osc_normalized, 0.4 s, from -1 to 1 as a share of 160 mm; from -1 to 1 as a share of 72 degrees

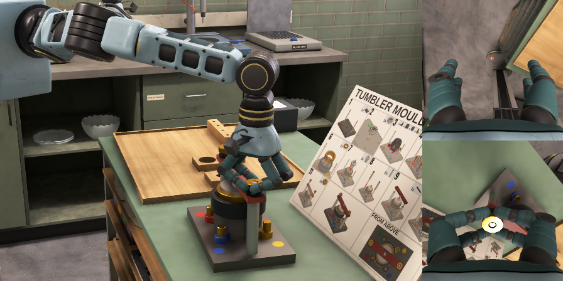R 150 -766 138, 0 0 -100, -23 97 0, 4, tips 19 -11 107, 19 9 107, -19 10 107, -19 -10 107. L 453 114 247, 0 0 -100, 0 -100 0, 112, tips 19 66 131, 19 -66 131, -19 -66 131, -19 66 131. Base. Camera -579 -1435 576, 64 69 -32, 73 -68 1

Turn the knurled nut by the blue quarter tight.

[-0.005, -0.002, -0.002, -0.001, 0.001, -0.663, 1.00, 0.000, 0.000, 0.000, 0.000, 0.000, 0.000, 0.000, 0.000, 0.000, 0.000, 0.000, 0.000, 0.000, 0.000, 0.000, 0.000, 0.000, 0.000, -1.00, 0.000, 0.000, 0.000, 0.000, 0.000, 0.000, 0.000, 0.000, 0.000, 0.000, 0.000, 0.000, 0.000, 0.000, 0.000]
